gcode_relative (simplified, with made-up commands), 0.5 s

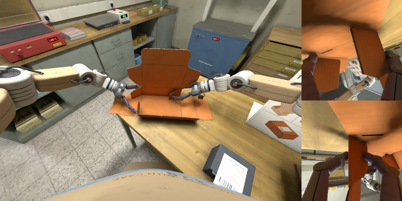R 517 -147 897, 23 81 -55, -96 27 0, 25, tips 0 -10 146, 0 31 147. L 472 64 894, -9 -82 -56, 92 -28 26, 126, tips 0 73 146, 0 -77 145. Base. Head 0 52. Camera 97 -1 1360, 62 0 -79, 0 -100 0

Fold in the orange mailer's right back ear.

T1 G91 G1 X1.7 Y0.3 Z0.8 A0.3 B0.0 C-1.6 S4.5
T1 M100 (thumb) 0.0 7.2 -3.1
T1 M100 (index) 0.0 -12.4 -3.8
T2 G91 G1 X0.0 Y0.0 Z0.0 A0.0 B0.0 C0.0 S119.3
T2 M100 (index) 0.0 0.9 -0.5
